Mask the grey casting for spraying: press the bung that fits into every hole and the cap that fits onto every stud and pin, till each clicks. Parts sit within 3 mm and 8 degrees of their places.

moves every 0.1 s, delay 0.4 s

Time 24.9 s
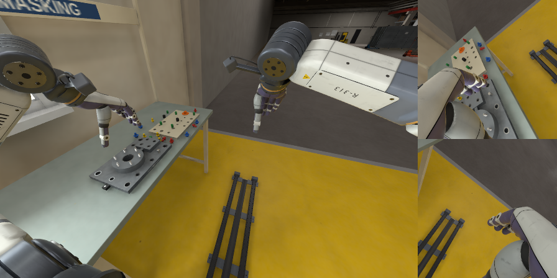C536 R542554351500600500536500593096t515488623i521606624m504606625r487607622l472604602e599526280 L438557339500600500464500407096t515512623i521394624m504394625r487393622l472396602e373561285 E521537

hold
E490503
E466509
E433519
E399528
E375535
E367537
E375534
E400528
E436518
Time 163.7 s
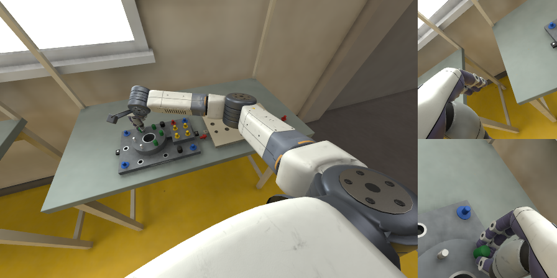C549 R424616365499600501426499567005t514534624i525558626m506550624r490543556l478542551e526572342 L376552255500600500547500412096t515512623i521394624m504394625r487393622l472396602e374557171 E472550

R509479505t501494500i499509499m500519499r500499505l501498506
R519476511500502500500i500503500m500507500r500499503l500500504
R533482519500504500500i500499500m501500501r500500502l500500503e529489509
R545492525500505500500r500500502
R551499528500506500500r500500502l500500502
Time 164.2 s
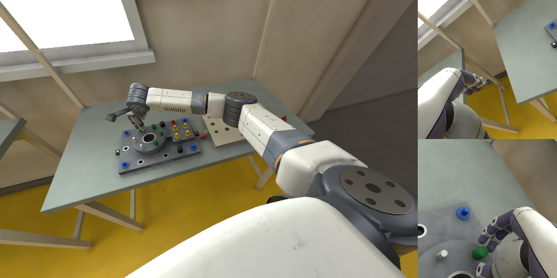C549 R425613364500600500426500567028t515524624i524569625m506565625r490541558l478541552e526570342 L376552255500600500547500412096t515512623i521394624m504394625r487393622l472396602e374556171 E472550

R552501528499507500500m500499500r500500502
R551502528499508499500r500500502l500500502
R551502528500508499500r500500502e541499499
R552503528500509500500r500500502e539497498
R551502528500509500500l501499501e538496496
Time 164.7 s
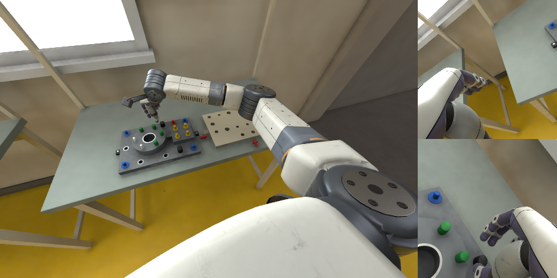C549 R442607374499600501431499572034t515523624i524571625m507572625r490541562l478540557e542567345 L376552255500600500547500412096t515512623i521394624m504394625r487393622l472396602e374557171 E472550

R551502528500509500500e535496495
R551502529500509500500
R551503528500510500500
R551502528500510500500
R552503528500510499500
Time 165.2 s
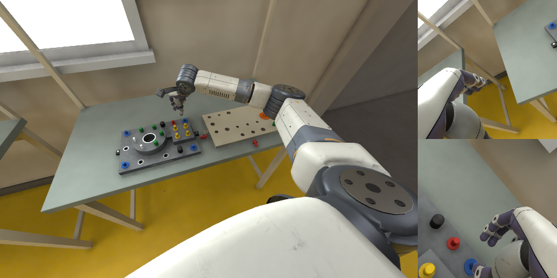C549 R468608388500600500442500581034t515523624i524571625m507571625r490541565l478539560e563567344 L376553255500600500547500412096t515512623i521394624m504394625r487393622l472396602e374557171 E472550

R551502529500510499500
R550502528500510500500e522495492
R551503529500510500500e520495492
R551503528500510500500e518496492
R552503528500510500500e515497493
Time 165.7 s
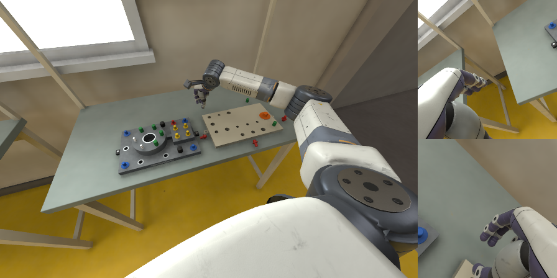C549 R495609403500600500457500590034t515523624i524571625m507571625r490541566l479539560e579566340 L376552255500600500547500412096t515512623i521394624m504394625r487393622l472396602e374557171 E472550

R551504527500509500500e513497494
R551504528500509500500
R551504529500509500500
R550505528501508500500
R550508527501507499500
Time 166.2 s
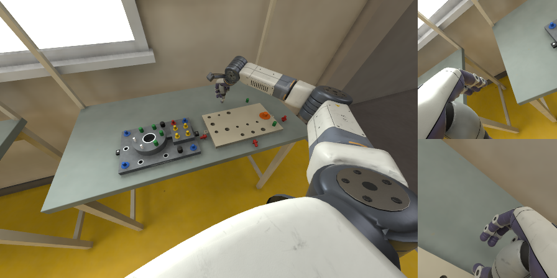C549 R521610417500600500473500596034t515523624i524571625m507571625r490541566l479539560e588564336 L376553255500600500547500412096t515512623i521394624m504394625r487393622l472396602e374557171 E472550

R550510527500507499500
R544513524500506500500
R534514519501505500500
R523513512
R513509508
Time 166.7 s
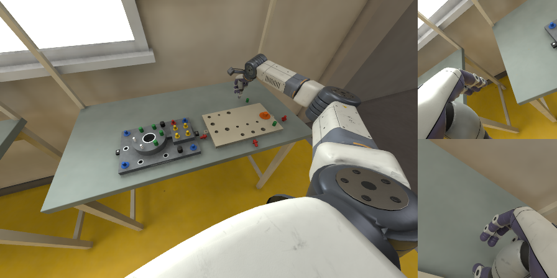C549 R547613431500600500487500599034t515523624i524571625m507571625r490541566l479539560e591564335 L376552255500600500547500412096t515512623i521394624m504394625r487393622l472396602e374556171 E472550

R505505504
R501502501500501500500
hold
hold
hold
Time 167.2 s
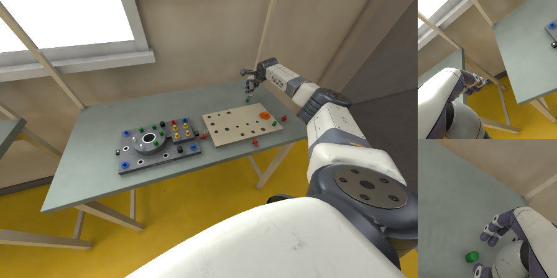C549 R563619440500600500494500600034t515523624i524571625m507571625r490541566l479539560e588566336 L376552255500600500547500412096t515512623i521394624m504394625r487393622l472396602e374556171 E472550

R500509500t500504500i500496500m500495500
R500518500e497503501
R500522500t500504500i500496500m500495500
R500517501t500503500i500496500m500495500
R500512500t500503500i500496500m500495500
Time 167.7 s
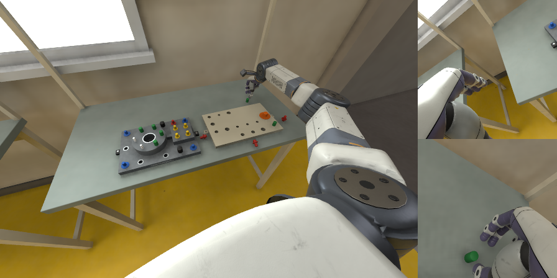C549 R563620440500600500495500600033t515523624i524571625m507571625r490541566l479539560e587566337 L376552255500600500547500412096t515512623i521394624m504394625r487393622l472396602e374556171 E472550

R499506500t500503500i500496500m500495500
R499503500t500504500i500496500m500495500
Ri500496500m500495500
Rt499504500i500495500m500495500
Rt499499500i500495500m499500500
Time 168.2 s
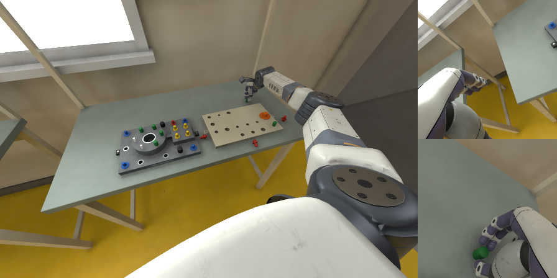C549 R563628440500600500495500600019t515529624i524564625m507562625r490541566l479539560e586569337 L376553255500600500547500412096t515512623i521394624m504394625r487393622l472396602e374557171 E472550

Ri500495500m500501499
Rt500502500i500499500m500498499
R501500500t501510498i499499499m500495499l500500499
Rt501513497i499496498m499493498r500500497l501500497
hold
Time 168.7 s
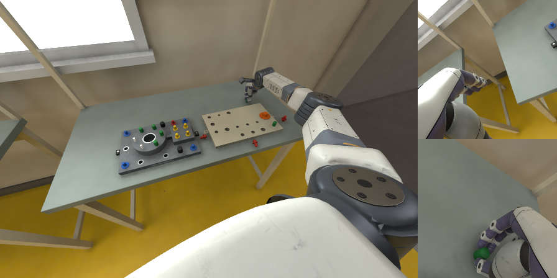C549 R563629440500600500495500600013t515530625i524557626m506558626r490541566l479539560e585569337 L376553255500600500547500412096t515512623i521394624m504394625r487393622l472396602e374557171 E472550

R499497500t500511496i499494498m500492496r500500497l501500497
R499491499t501511497m500493497r500500497l501500497
R495483496500499500500
R488476490500498500500t501512497r500500497l500500498
R477473483500497500500t501512496l500500498
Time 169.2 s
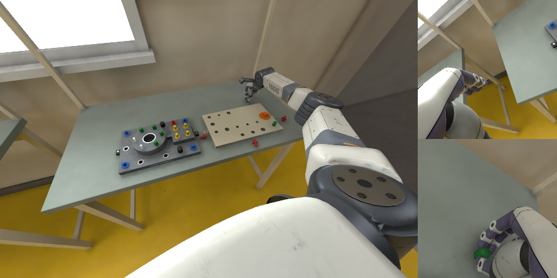C549 R563629440500600500495500600008t515533624i524556625m506556625r490541563l479539557e585569337 L376553255500600500547500412096t515512623i521394624m504394625r487393622l472396602e374557171 E472550

R468475475500496500500t501513496i498494498m500493497r500501497l500500498
R460480470500495500500t501514495i498493497m500492496l500501498
R457486467500494500500t501515495
R455490466499494500500r499501499l500501499e506496497
R455493465499494500500r499501499l500501499e503495499
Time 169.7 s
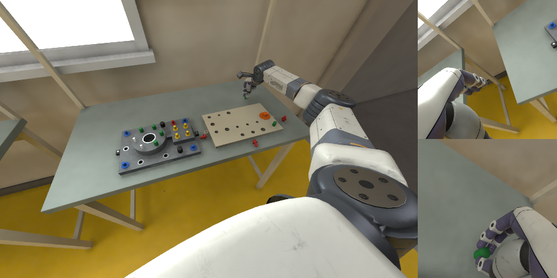C549 R557619435500600500492500600008t515534624i524556625m506556625r491540559l479539553e590566335 L376553255500600500547500412096t515512623i521394624m504394625r487393622l472396602e374557171 E472550

R455494466499493500500
R455495466499492500500
R455495466499492500500
R454495466500492501500
R455496466500492501500
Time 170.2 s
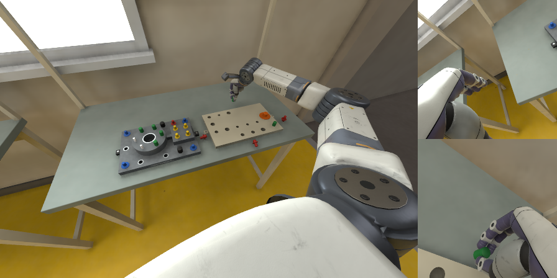C549 R535612418500600501482500598008t515534624i523556625m506556625r490542557l479541551e595563332 L376553255500600500547500412096t515512623i521394624m504394625r487393622l472396602e374557171 E472550

R455497465499492500500e486502508
R454497465499492500500e484501509
R455496466500492500500
R456497466500492500500
R455497466499492500500
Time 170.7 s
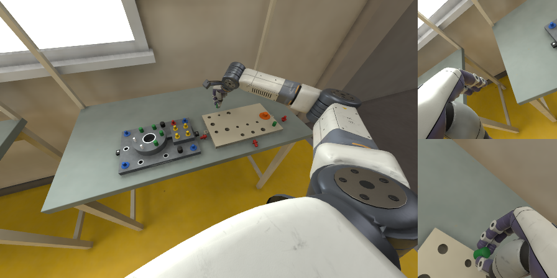C549 R512610401500600501469499595008t515534624i523556625m506556625r490542557l478541551e592565334 L376553255500600500547500412096t515512623i521394624m504394625r487393622l472396602e374557171 E472550

R454497466499491500500
R454496465500491500500e471503510
R455497465500492500500e468501510
R455497466500493500500e466502509
R456497466499493500500t500514495i499493498m499491495r500501499l500501500e463502508
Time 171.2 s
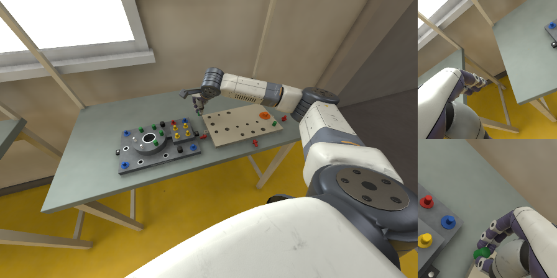C549 R489608383500600500456500590008t515534624i523556625m506556625r490542557l478541551e582566339 L376552255500600500547500412096t515512623i521394624m504394625r487393622l472396602e374556171 E472550

R456496466500493500500
R455496466500493500500
R454496465500493500500
R454496465500493501500
R456495466500494501500e457497499
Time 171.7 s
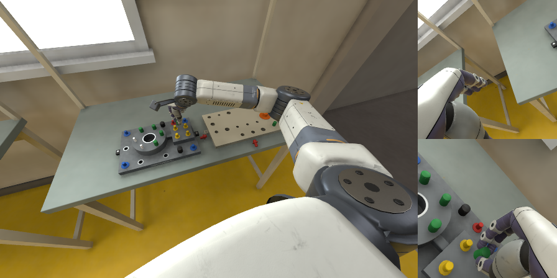C549 R466606366500600500444500583007t515534624i524556625m506556625r490543556l478541551e565568344 L376552255500600500547500412096t515512623i521394624m504394625r487393622l472396602e374556171 E472550

R459495469500495500500
R464495473500496500500
R472499478500497500500
R482502486
R491503492
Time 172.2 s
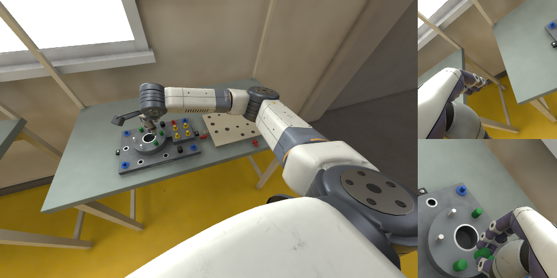C549 R443604348500600500434500576007t514533624i524556625m505556625r490543556l478542551e543569345 L376552255500600500547500412096t515512623i521394624m504394625r487393622l472396602e374556171 E472550

R497502497
hold
hold
hold
R499508501t501519494i498492497m500489495
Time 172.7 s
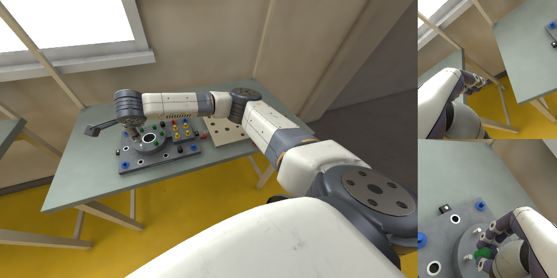C549 R432604340500600500432500573007t514533624i524556625m505556625r490543556l478542551e529568343 L376552255500600500547500412096t515512623i521394624m504394625r487393622l472396602e374556171 E472550

R498514501t502520493
R498515500
R499510500i498491496m499488494
R500507500
R501507500
R501511500
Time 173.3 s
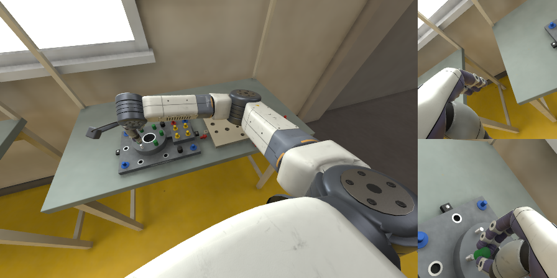C549 R432607340500600500432500573007t514534624i524556625m506556625r490543556l478542551e529570342 L376552255500600500547500412096t515512623i521394624m504394625r487393622l472396602e374556171 E472550

R500516499
R500518500
R500517500
R500512500
R500511499
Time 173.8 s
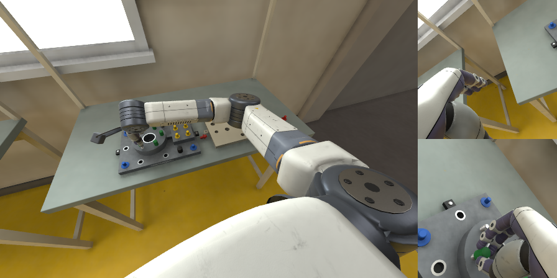C549 R432612340500600500432500573006t514534624i524555625m504554625r490543556l478542551e530573342 L376552255500600500547500412096t515512623i521394624m504394625r487393622l472396602e374556171 E472550

hold
hold
hold
R500505499t501511497i499496499m501495498e501498501
R500502500t499500500i500499500m500499500
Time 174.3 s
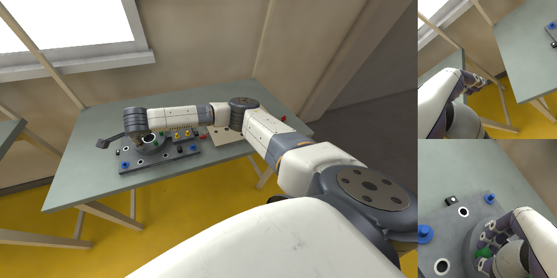C549 R431616341499600501432499573006t514534624i524555624m504554624r490543556l478542551e529575342 L376552256500600500547501412096t515512623i521394624m504394625r487393622l472396602e374557172 E472550

R500501500t500498500i500502500m500502500
R500499499t500496500i500504500m499504500
R501493499t500491500i501512500m499513500r500499502l500499501
R502486501t501485500i500520500m501522500r500497503l500500503
R510478505t501490500i499515501m502517501r500498506l500499503
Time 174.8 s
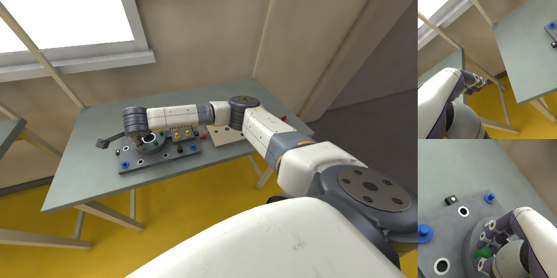C549 R431616340500600501432499573007t514533624i524555625m505554624r490543556l478542551e530574342 L376552255500600500547500412096t515512623i521394624m504394625r487393622l472396602e374557171 E472550

R520475509m502508501r500499504l501498505
R535481514l501498504
R547490519r500500502l500500503e548494507
R555497523r500500502l500500502e558494505
R556499524r500500502e559496500
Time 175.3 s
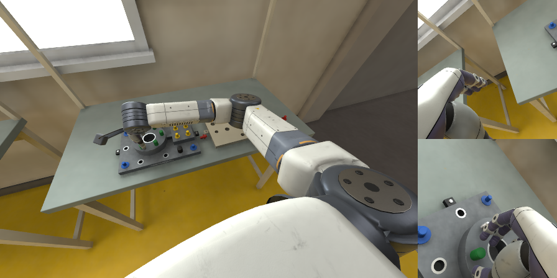C549 R433611341500600500432500573041t515519624i524574625m505575625r490540560l478541554e531572342 L376552255500600500547500412096t515512623i521394624m504394625r487393622l472396602e374556171 E472550

R556501523r500500502l501500501e560496496
R554501522r500500502l501500501e558495492
R554502522r500500502e557494488
R554501523e556493484
R555501523e553491481
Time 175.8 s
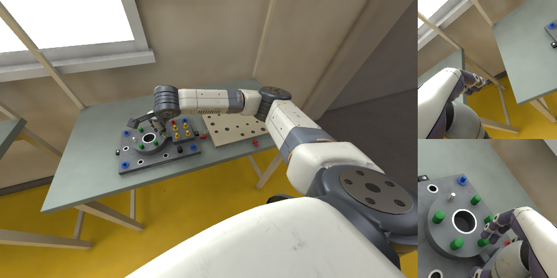C550 R456606350500600500432500573043t515518624i524576626m506576625r490540564l478539558e555569345 L376552255500600500547500412096t515512623i521394624m504394625r487393622l472396602e374557171 E472550

R555502522e551490478
R554501523e549490475
R555501523e543487474
R555502523
R555502523
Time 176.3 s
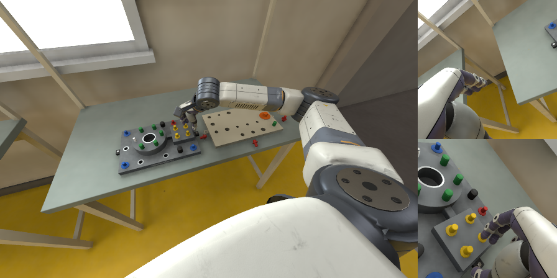C549 R484606362500600500432500573043t515518624i524576626m506576625r490540566l479539559e584566338 L376552255500600500547500412096t515512623i521394624m504394625r487393622l472396602e374557171 E472550

R555502523
R555502523
R556502523
R554502523
R554503522
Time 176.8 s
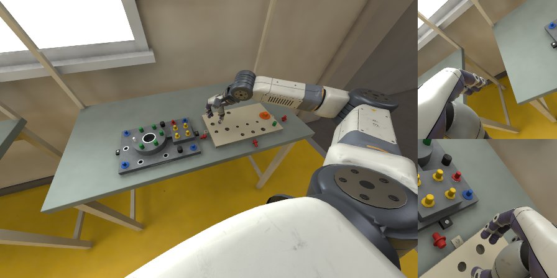C549 R512607373500600500432500573043t515518624i524576626m506576625r490540566l479539559e606559325 L376552255500600500547500412096t515512623i521394624m504394625r487393622l472396602e374557171 E472550

R555503523
R555504523
R555504523
R555506523
R553508522
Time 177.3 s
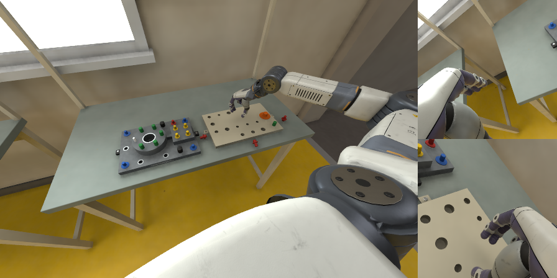C549 R540608385500600500432500573043t515518624i524576626m506576625r490540566l479539559e618554312 L376552255500600500547500412096t515512623i521394624m504394625r487393622l472396602e374557171 E472550

R546511519
R538512516
R525512511
R516510506
R506506502
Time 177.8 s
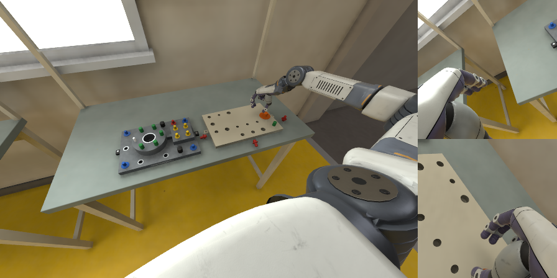C549 R568611396500600500432500573043t515518624i524576626m506576625r490540566l479539559e621551307 L376552255500600500547500412096t515512623i521394624m504394625r487393622l472396602e374557171 E472550

R502502501
hold
hold
hold
hold
